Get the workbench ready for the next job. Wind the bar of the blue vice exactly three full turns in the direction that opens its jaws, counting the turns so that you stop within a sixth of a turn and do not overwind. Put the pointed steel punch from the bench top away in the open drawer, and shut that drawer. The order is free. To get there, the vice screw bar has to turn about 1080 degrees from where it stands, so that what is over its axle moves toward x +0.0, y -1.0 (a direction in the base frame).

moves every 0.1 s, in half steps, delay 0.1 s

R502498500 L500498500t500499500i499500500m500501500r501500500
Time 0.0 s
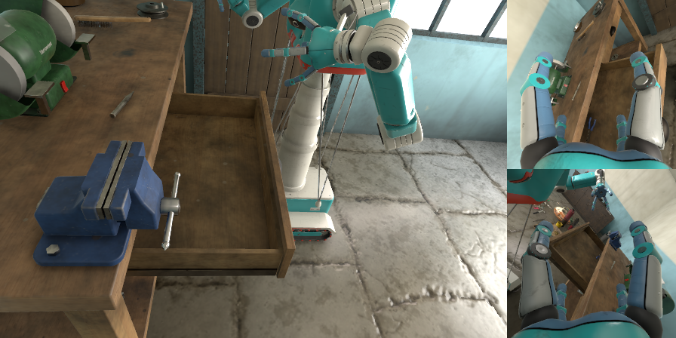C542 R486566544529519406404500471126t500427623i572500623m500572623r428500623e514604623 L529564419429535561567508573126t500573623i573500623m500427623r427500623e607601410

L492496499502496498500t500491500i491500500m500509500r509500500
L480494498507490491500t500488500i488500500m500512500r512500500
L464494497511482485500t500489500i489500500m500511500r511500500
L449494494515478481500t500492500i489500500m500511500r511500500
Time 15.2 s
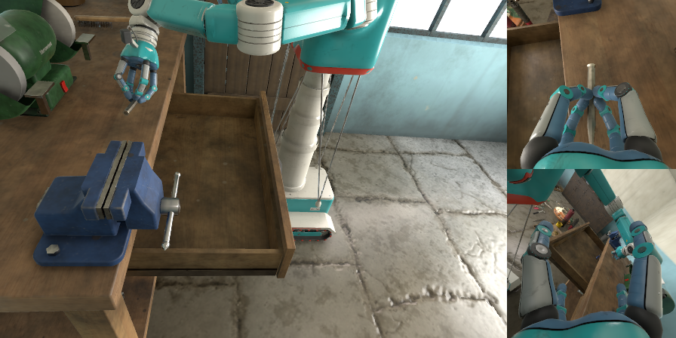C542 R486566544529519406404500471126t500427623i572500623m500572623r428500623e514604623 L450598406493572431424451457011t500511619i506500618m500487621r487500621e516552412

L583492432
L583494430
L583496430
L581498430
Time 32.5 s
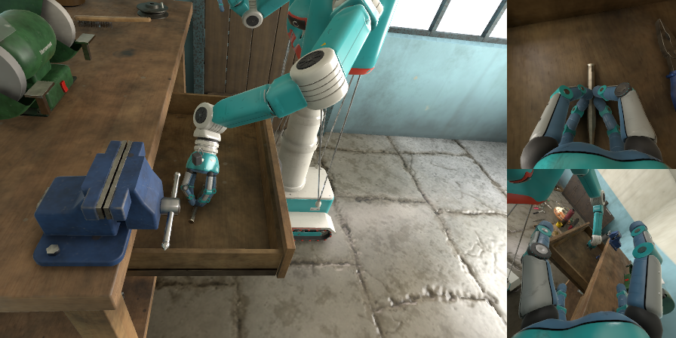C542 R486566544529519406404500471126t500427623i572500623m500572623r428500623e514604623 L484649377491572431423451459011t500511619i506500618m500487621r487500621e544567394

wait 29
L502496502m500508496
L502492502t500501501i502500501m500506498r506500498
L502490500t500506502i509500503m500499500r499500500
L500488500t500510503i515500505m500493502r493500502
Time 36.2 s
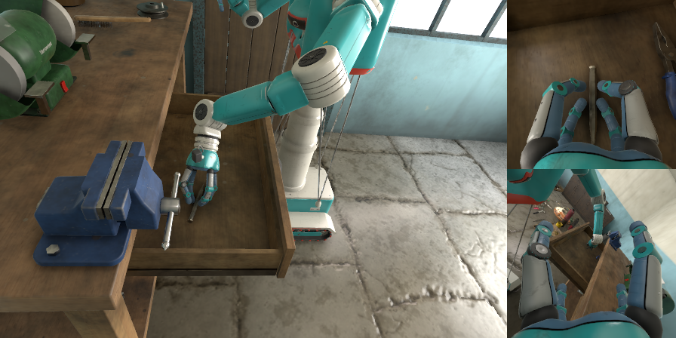C542 R486566544529519406404500471126t500427623i572500623m500572623r428500623e514604623 L484643377489573432422452461030t500522623i522500623m500478623r478500623e546563392

L521418488508530499500t500495500
L525406488508536499500t500495500i494500500m500505500r505500500
L527402488508538499500t500495500i494500500m500505500r505500500
L531408486510536499500t500495500i494500500m500505500r505500500
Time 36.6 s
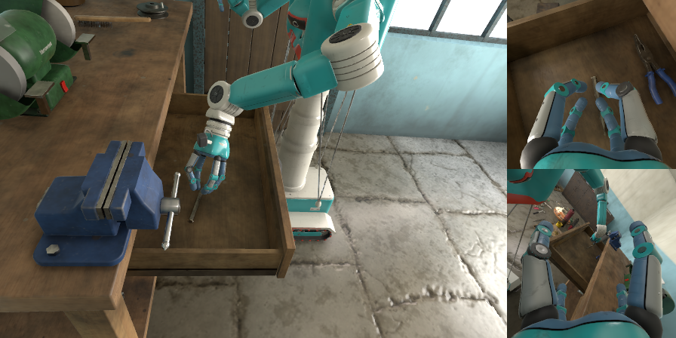C542 R486566544529519406404500471126t500427623i572500623m500572623r428500623e514604623 L488627375475576440415453477021t500517623i517500623m500483623r483500623e561544387

L541424485510536499500t500495500i494500500m500505500r506500500
L555438486510538499500t500495500i494500500m500506500r506500500
L573460488510538499500t500495500i494500500m500506500r506500500
L585476490510536501500t500495500i494500500m500506500r506500500
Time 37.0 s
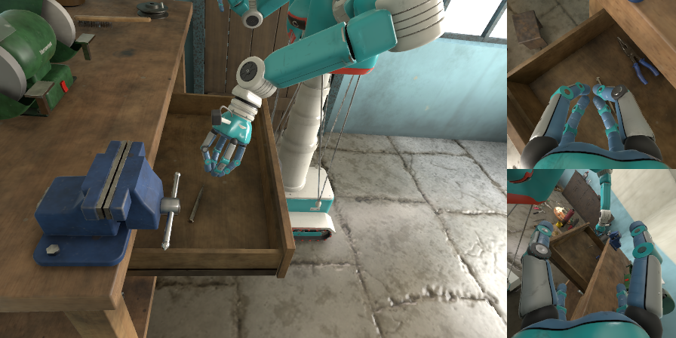C542 R486566544529519406404500471126t500427623i572500623m500572623r428500623e514604623 L497612372461580454411455498008t500510623i510500624m500489624r489500624e578525389

L595488487508538501500t500495499i494500499m500506499r506500499
L599494488508538501500t500494500m500507499r506500499e561438538
L600496490510538499500t500496498i492500496m500507497r507500497e553452536
L600496490512538499500t500494497i490500496m500508496r508500496
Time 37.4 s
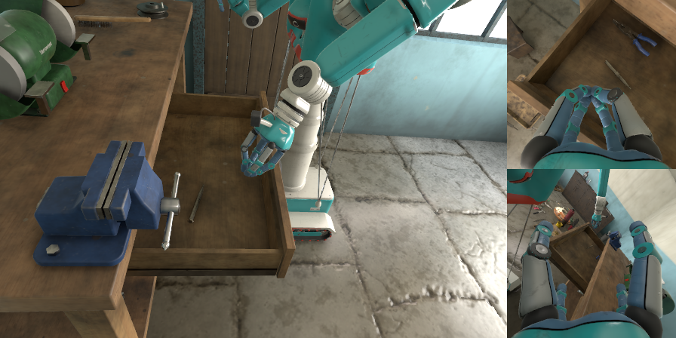C542 R486566544529519406404500471126t500427623i572500623m500572623r428500623e514604623 L521610370449582474414455523001t500507625i507500625m500492625r492500625e592511397

L601496488510538499500i490500495m500509495r509500495
L599498488510536501500t500494497m500508496r509500496e502470520
L591504487510538501500e488484507
L579512488508538501500e491506493
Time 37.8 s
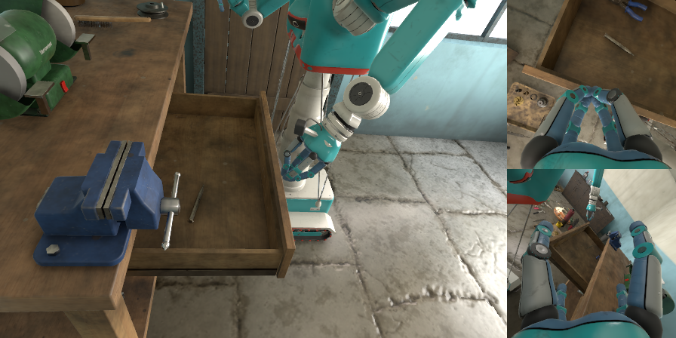C542 R486566544529519406404500471126t500427623i572500623m500572623r428500623e514604623 L542611368445583494423453543001t500507624i506500625m500493624r493500624e594505402

L560532491508538499500r508500496e490530477
L540550493510538499500
L517572493510538499500
L499588492508538499500t500495497i492500496
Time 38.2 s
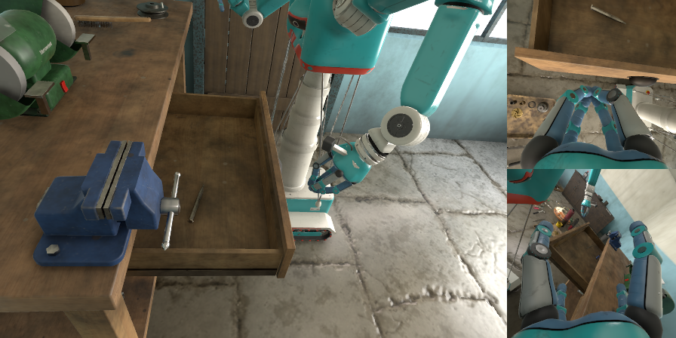C542 R486566544529519406404500471126t500427623i572500623m500572623r428500623e514604623 L551619367447584513436450558001t500507624i506500625m500493624r493500625e589515394

L489598493508536499500
L488598495508534499500m500507496
L482586495506530500500
L473566494504526500500
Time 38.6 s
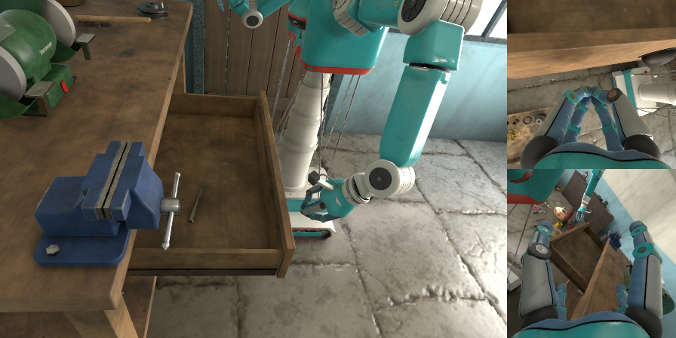C542 R486566544529519406404500471126t500427623i572500623m500572623r428500623e514604623 L549640366453582532453446570001t500507624i506500625m500493624r493500625e579537386

L462538495502516500500r507500496
L458516495t500495497
L472504498
L492500501500500500500
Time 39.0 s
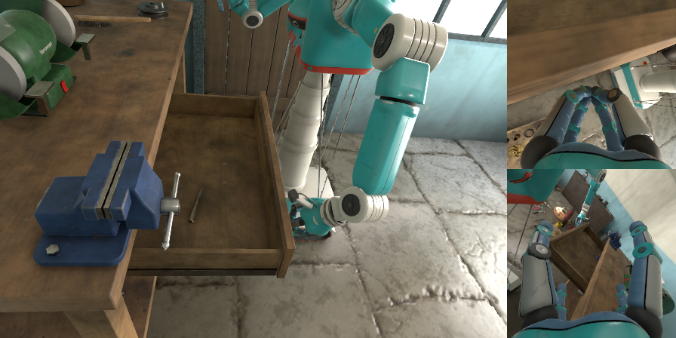C542 R486566544529519406404500471126t500427623i572500623m500572623r428500623e514604623 L541648365456582537460445573001t500507624i506500625m500493624r493500624e574545385

Li493500496
hold
Lt500496497
hold
L494496498502498502500m500506496
L486498497504492504500
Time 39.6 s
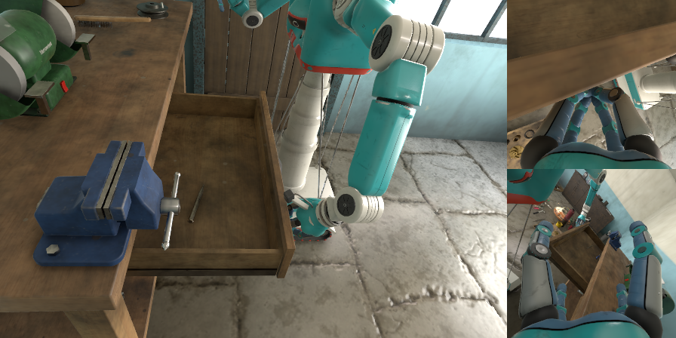C542 R486566544529519406404500471126t500427623i572500623m500572623r428500623e514604623 L541648365456581538460445573002t500508623i506500624m500492624r493500624e574545385

L472498498506484506500
L454498495511478509500
L435500495515472511500
L425500494517470513500t500495497i498500497r507500496
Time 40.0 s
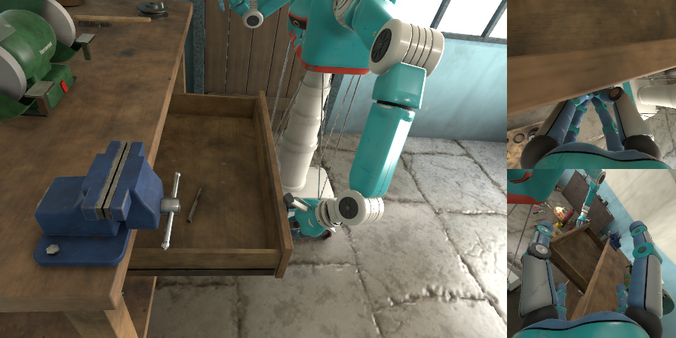C542 R486565544529519406404500471126t500427623i572500623m500572623r428500623e514604623 L534648365444575535451436559004t500508623i502500623m500491624r493500624e574548385

L423500494517468515500t500490494i490500492m500515491r515500491
L425498494517466515500t500478485i473500476m500531475r531500475
L425498494517466515500t500470474i463500457m500541456r540500456
L425498492517466515500t500470474i461500455m500541456r540500455
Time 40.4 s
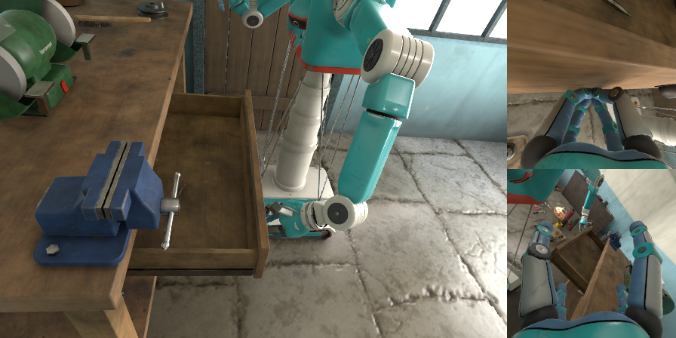C542 R486565545529519406404500471126t500427623i572500623m500572623r428500623e514604623 L521648364430565529447425539000t500505621i503500622m500494622r495500623e572552385

L423498492517464515500
L423496492517464515500i461500456e480524502
L425496494517464515500m500540457e480524502
L423496494517464517500t500470476m500541457r540500456e482524503
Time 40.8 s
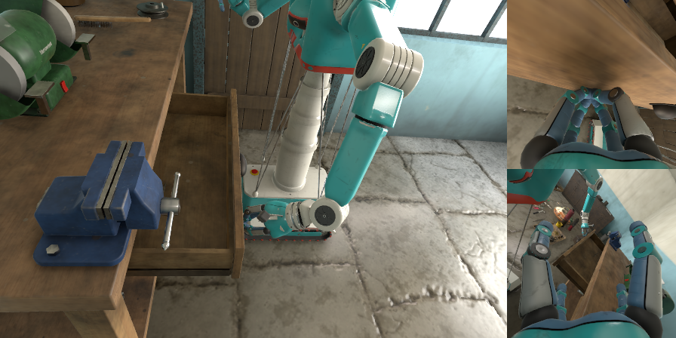C542 R486565544529519406404500471126t500427623i572500623m500572623r428500623e514604623 L510648363419556520447417518000t500505621i503500622m500494622r495500623e570556385

L425496494517464517500i460500456
L425496494515466515500m500541456
L425496494515466515500t500470474i460500455
L423496494517466515500r540500455
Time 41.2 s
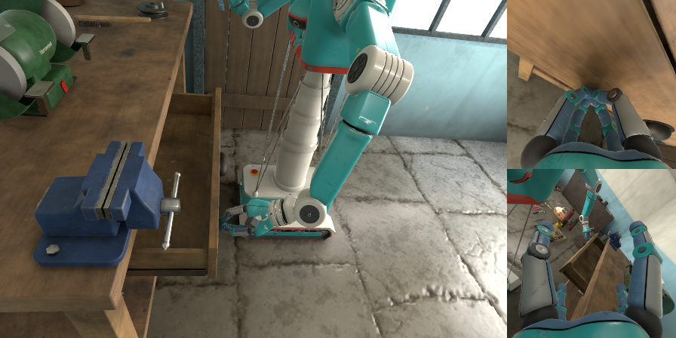C542 R486565544529519406404500471126t500427623i572500623m500572623r428500623e514604623 L498649362411545505454411496000t500505622i504500623m500494623r495500623e567561386

L423494494517466515500
L423494494517466515500
L421494494517464517500
L419494494517464517500
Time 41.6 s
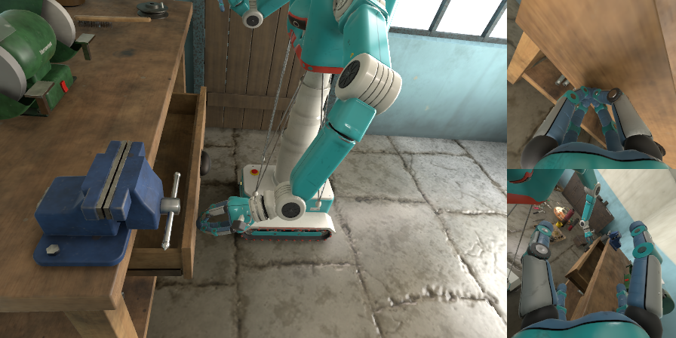C542 R486565544529519406404500471126t500427623i572500623m500572623r428500623e514604623 L485649361408537488467409474000t500505622i504500623m500494623r495500623e564566388

L417492492515464515500r540500456
L415492492515466515500
L415492492517466517500
L417492494515466515500
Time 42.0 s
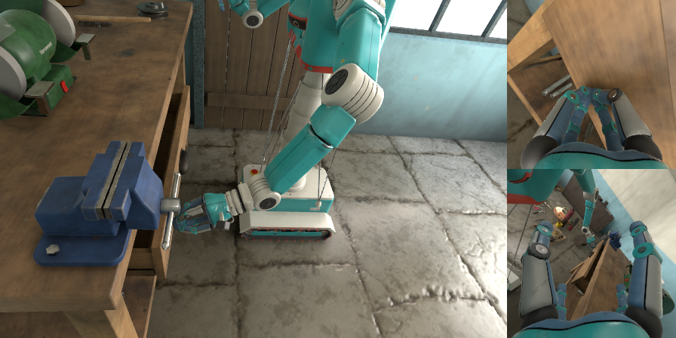C542 R486565544529519406404500471126t500427623i572500623m500572623r428500623e514604623 L470649360410530467487412455000t500505622i504500623m500494623r495500623e559574391

L415492492511474511500
L411490491e438530533
L413490491502496504500
L427490491
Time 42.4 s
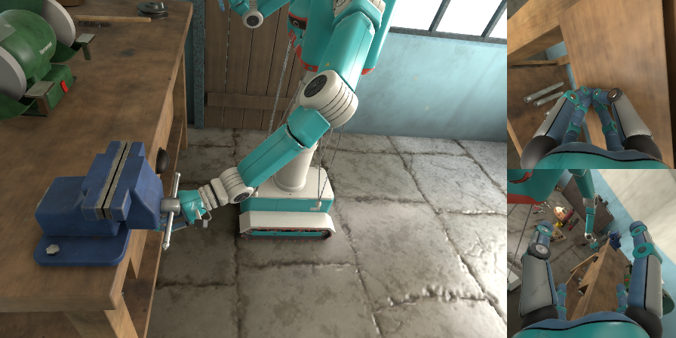C542 R486565544529519406404500471126t500427623i572500623m500572623r428500623e514604623 L456649359412529461493413451000t500505622i504500623m500494623r495500623e548580396

L445490494
L460490495
L469490494
L478490496
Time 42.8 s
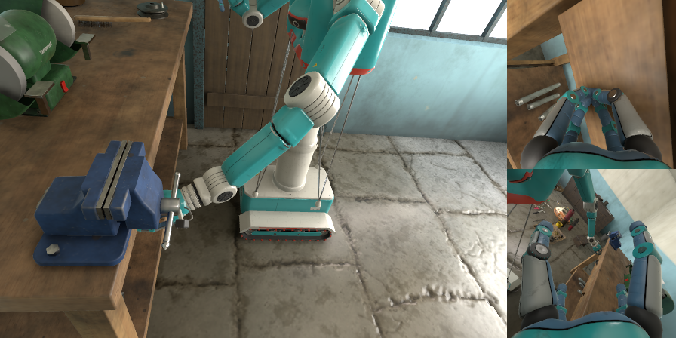C542 R486566544529519406404500471126t500427623i572500623m500572623r428500623e514604623 L450649358413529461494413451000t500505622i504500623m500494623r495500623e544583400

hold
hold
hold
L482490497
L476490498
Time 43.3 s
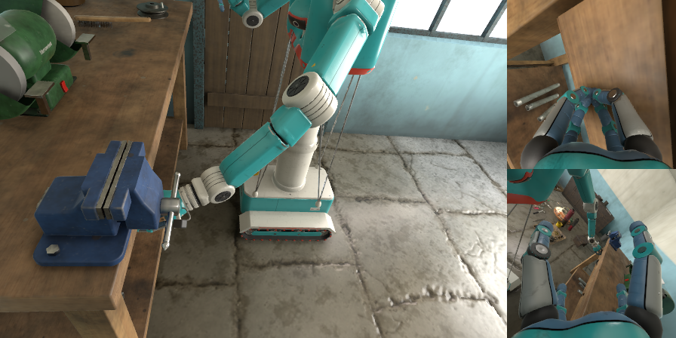C542 R486566544529519406404500471126t500427623i572500623m500572623r428500623e514604623 L449649358413529461494413451000t500505622i504500623m500494623r495500623e543583401

L476490498
hold
hold
L502490500502496500500t500476482i464500465m500536466r535500467
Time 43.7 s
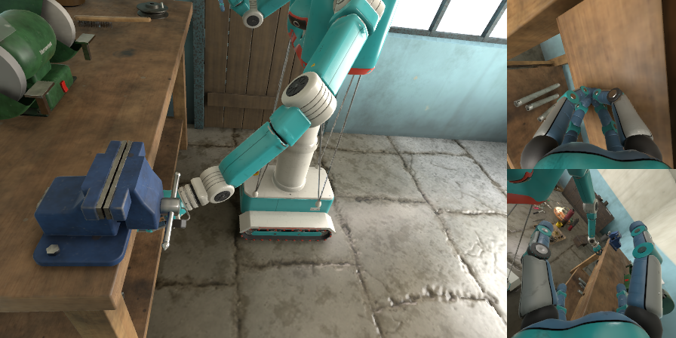C542 R486565544529519406404500471126t500427623i572500623m500572623r428500623e514604623 L449649358413529461494413451000t500505622i504500623m500494623r496500623e543583401

L532486502504490498500t500505502i492500494m500508495r507500495
L573488505506486494500t500544507i534500507m500465507r464500507
L601486506507484491500t500564501i568500500m500436501r438500502e559440453
L606482502509482489500m500439498r437500499e555432458
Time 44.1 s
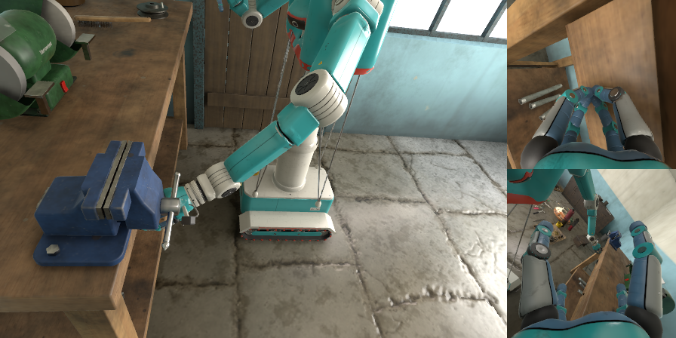C542 R486566544529519406404500471126t500427623i572500623m500572623r428500623e514604623 L462646359418533454495415447064t500544630i531500630m500466630r468500630e552574393

L602474496509480489500t500529493i541500493e552430466
L595462489511480489500r482500494
L589446479511480489500
L578436470509480489500
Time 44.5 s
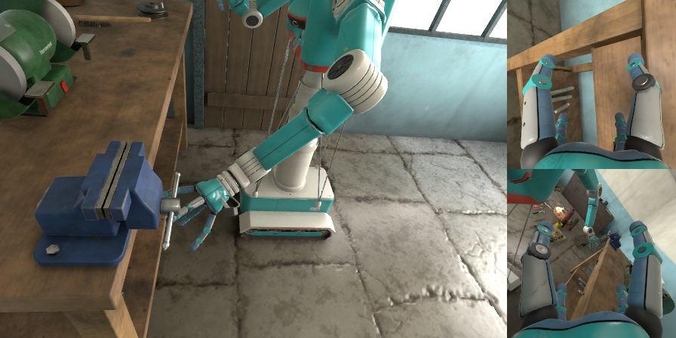C542 R486566544529519406404500471126t500427623i572500623m500572623r428500623e514604623 L483639357429544445497420440126t500572623i571500623m500429624r428500624e564557386

L563428463509480489500
L553420458509480489500
L549416452509482489500
L545414453509482491500
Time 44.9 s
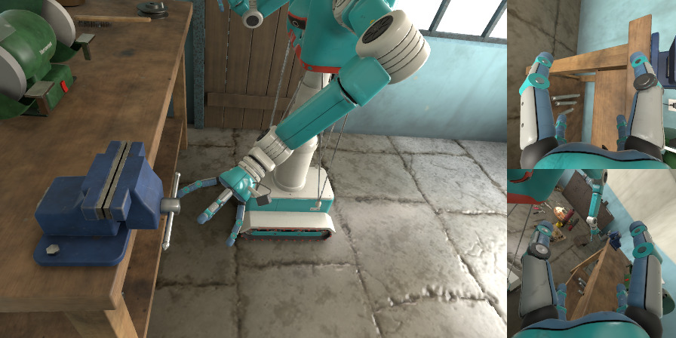C542 R486566544529519406404500471126t500427623i572500623m500572623r428500623e514604623 L494625349439551439500424435126t500573623i572500623m500428623r427500623e572538386

L541416453509482491500
L537426457507486491500
L531436464506488494500
L524452474504490496500
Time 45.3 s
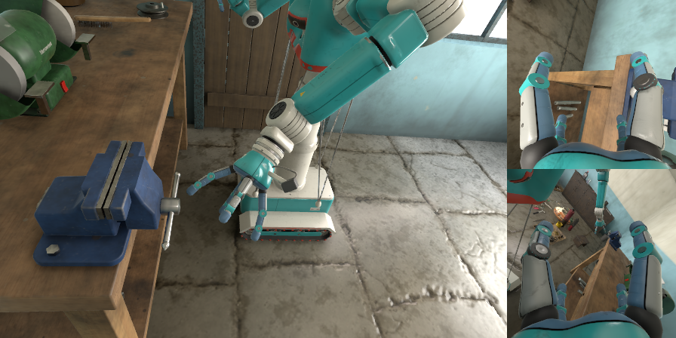C542 R486566544529519406404500471126t500427623i572500623m500572623r428500623e514604623 L504608339451559436504428431126t500573623i572500623m500428623r427500623e579525389

L517466481504492496500
L509482489
L504492496
hold
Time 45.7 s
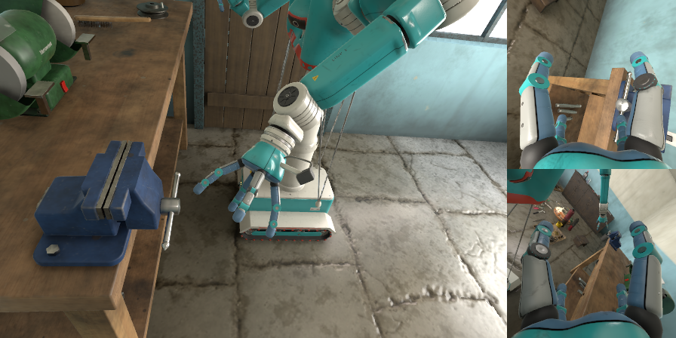C542 R486566544529519406404500471126t500427623i572500623m500572623r428500623e514604623 L506603336455561435505429429126t500573623i572500623m500428623r427500623e581522390

hold
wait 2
L500500500
hold
hold
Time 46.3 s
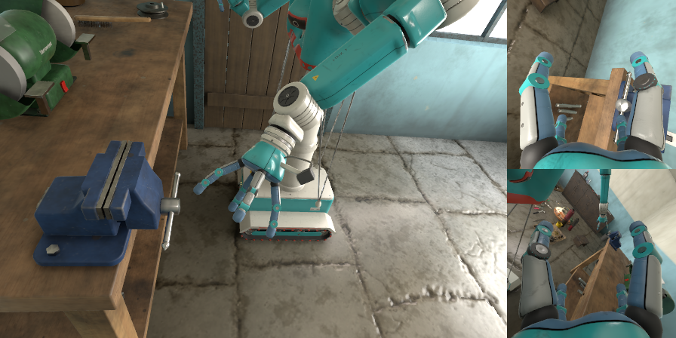C542 R486566544529519406404500471126t500427623i572500623m500572623r428500623e514604623 L506603336455561435505429430126t500573623i572500623m500428623r427500623e581523390

L502498502
hold
L502498500
Li504500498r496500498
Li511500495r489500495
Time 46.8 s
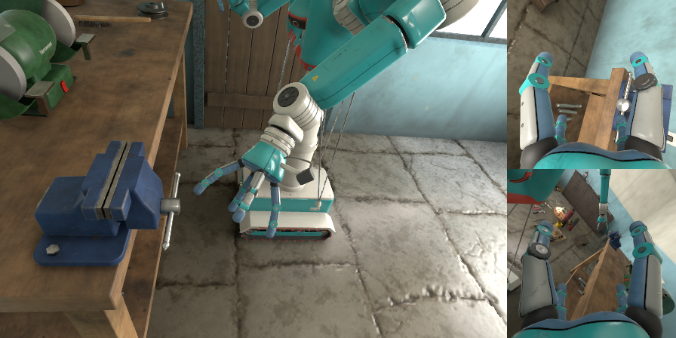C542 R486566544529519406404500471126t500427623i572500623m500572623r428500623e514604623 L506603336455561435505429430126t500573623i572500623m500428623r427500623e581523390

Li516500492r483500491
Li515500491r484500490
Li514500490r487500491
Li508500494
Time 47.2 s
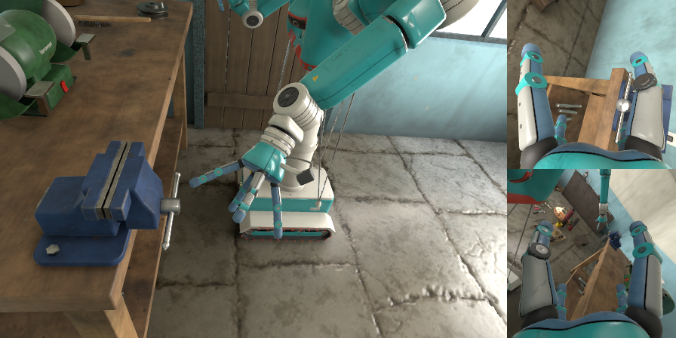C542 R486566544529519406404500471126t500427623i572500623m500572623r428500623e514604623 L506604336455561435505429430126t500573623i591500613m500428623r409500613e581523390

Li506500495r497500497
Lr497500497
L498496500r498500498
L486498499
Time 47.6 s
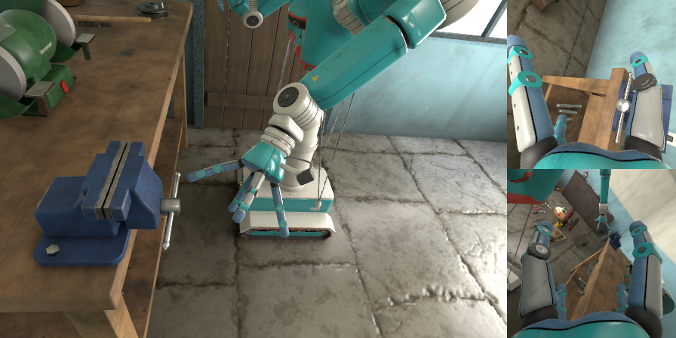C542 R486566544529519406404500471126t500427623i572500623m500572623r428500623e514604623 L506604336455561435505429430126t500573623i596500609m500428623r405500609e581523390

L472498500
L458498499
L450498500
L454498499
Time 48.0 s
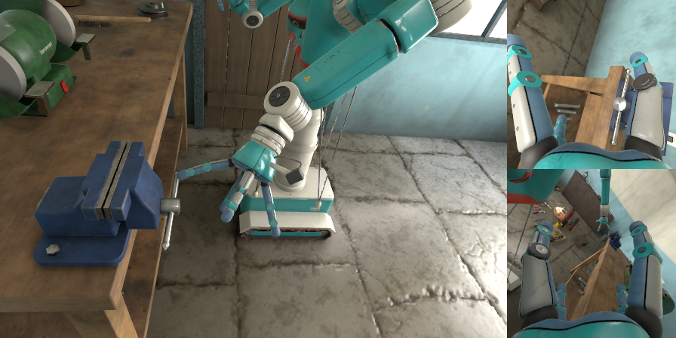C542 R486566544529519406404500471126t500427623i572500623m500572623r428500623e514604623 L499604336455561435505429429126t500573623i596500608m500428623r404500608e577527388

L464500501
L479518512
L494540521
L501572512
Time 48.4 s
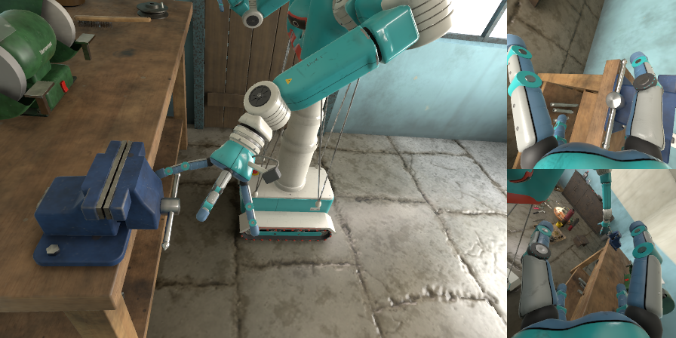C542 R486566544529519406404500471126t500427623i572500623m500572623r428500623e514604623 L492608338455561435505429429126t500573623i596500608m500428623r404500608e573532387

L503590492
L507594459r501500501
L508580425r504500504
L513542401
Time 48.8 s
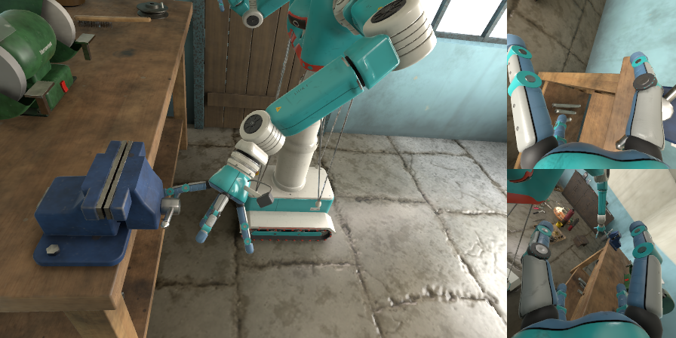C542 R486566545529519406404500471126t500427623i572500623m500572623r428500623e514604623 L492624333454561436505430429126t500573623i596500608m500428623r400500605e568545386

L516504390r505500505
L514460397r506500506
L511424413r507500507
L508396445
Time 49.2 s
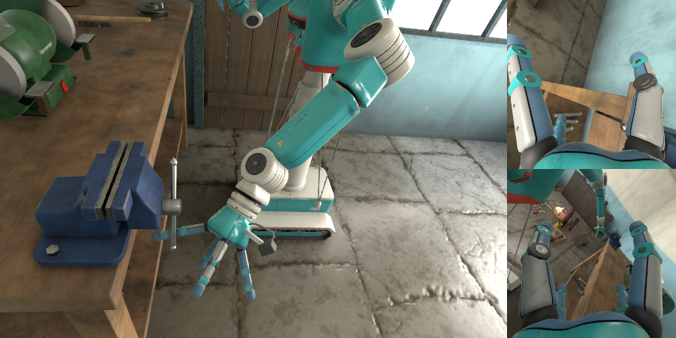C542 R486566544529519406404500471126t500427623i572500623m500572623r428500623e514604623 L494623314454562436503429430126t500573623i596500608m500428623r401500605e563547386

L507382481r505500505
L504386526r503500502
L501406564
L495438593r497500498
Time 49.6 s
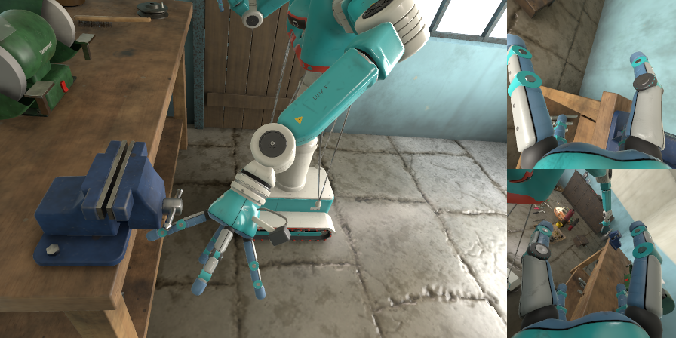C542 R486566544529519406404500471126t500427623i572500623m500572623r428500623e514604623 L496601315456561435504429430126t500573623i596500608m500428623r416500617e570532387

L492472607r493500495
L488518609
L489556597r487500490
L491588569r485500488
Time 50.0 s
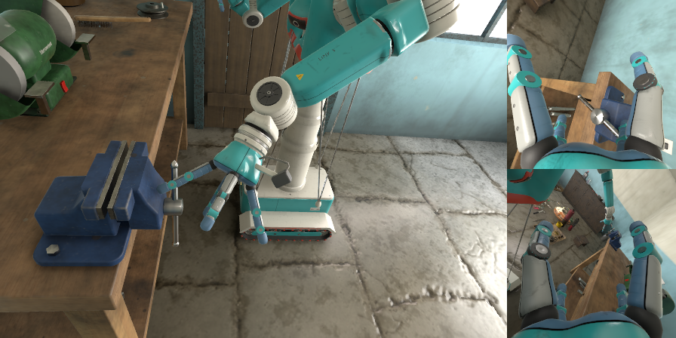C542 R486565544529519406404500471126t500427623i572500623m500572623r428500623e514604623 L496600332456560434508429430126t500573623i596500608m500428623r416500618e575528388

L487616541e451548492
L480628505r488500489
L483616465r493500493
L510572417r496500496
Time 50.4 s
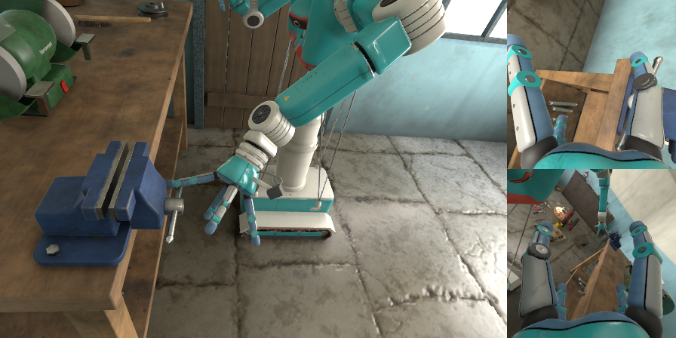C542 R485566544529519406404500471126t500427623i572500623m500572623r428500623e514604623 L493623334453561436507430429126t500573623i596500608m500428623r397500602e566539386

L518534398
L516494392r502500502
L516456394r503500503
L512418421r504500504
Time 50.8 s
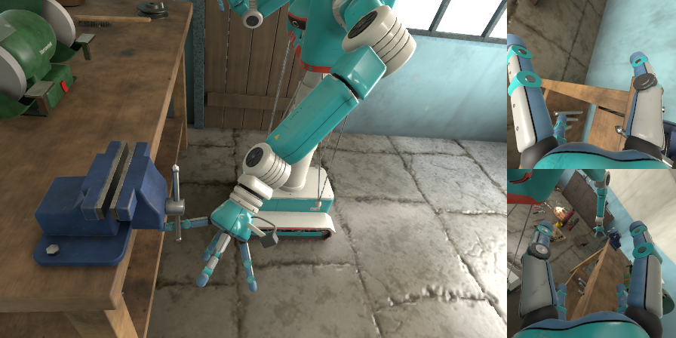C542 R485566544529519406404500471126t500427623i572500623m500572623r428500623e514604623 L495626317454561436503429429126t500573623i596500608m500428623r399500603e561545386

L510392451r504500504
L505382492r503500503
L503390534r501500500
L500422574
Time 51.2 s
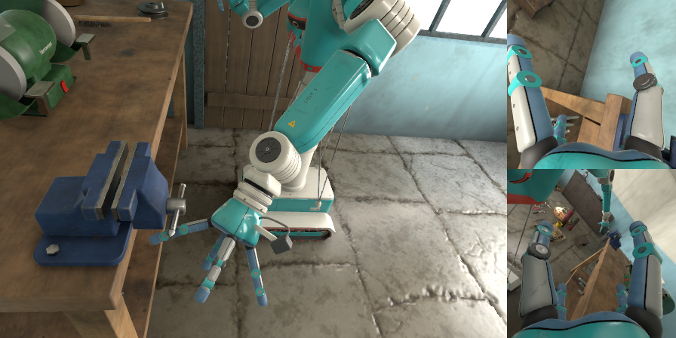C542 R486566544529519406404500471126t500427623i572500623m500572623r428500623e514604623 L497603312455561435504428430126t500573623i596500608m500428623r408500612e566531388

L495450599r497500497
L490488609r493500494
L485524613r488500491
L489562589r487500491
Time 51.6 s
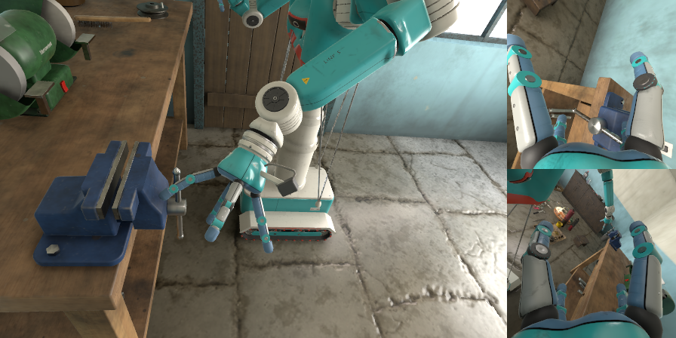C542 R486565544529519406404500471126t500427623i572500623m500572623r428500623e514604623 L497599329456561435507430429126t500573623i596500608m500428623r414500615e577527388

L489592561r487500490
L484616527r488500490
L483624491r493500493
L504596444r494500494
